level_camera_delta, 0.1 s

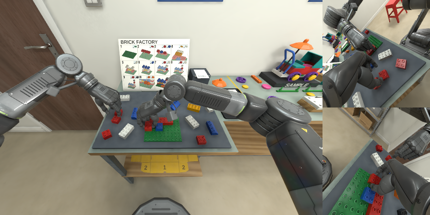R -58 399 275, 0 100 0, -100 0 -1, 15, tips 15 26 124, 16 66 125, 7 45 63, -10 43 56, -22 41 51. L -215 363 318, 0 100 0, -97 0 25, 24, tips 15 -20 124, 15 -73 126, 6 -44 74, -10 -40 66, -22 -39 59. Base. Head 0 34. Camera 437, 0 72 70, 100 0 0

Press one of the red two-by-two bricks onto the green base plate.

R500500499499500499485t501508498i501492498m500500500r500500500l500500500 L496512503500500500501t500500500i500500500m500500500r500500499l500500500 B500500500
